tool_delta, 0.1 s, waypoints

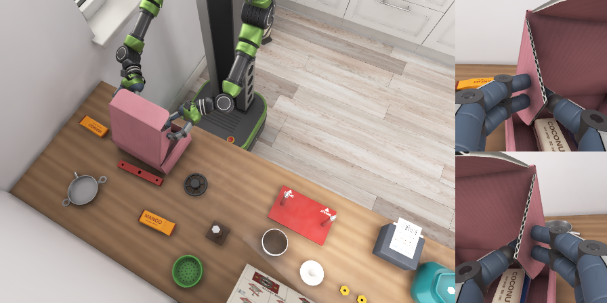R -459 988 601, -32 9 -94, -95 3 32, 0, tips 0 -10 144, 12 7 145, -12 6 144. L -268 991 490, -69 8 -72, -72 -3 69, 0, tips 0 9 144, 12 -8 145, -12 -7 144. Base. Camera 1965, -5 92 39, 100 5 0

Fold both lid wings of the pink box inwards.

R480497491502494500500t500511495i500491498m500491496 L481501490497494499500t500489495i500512496m500504499 B500500500
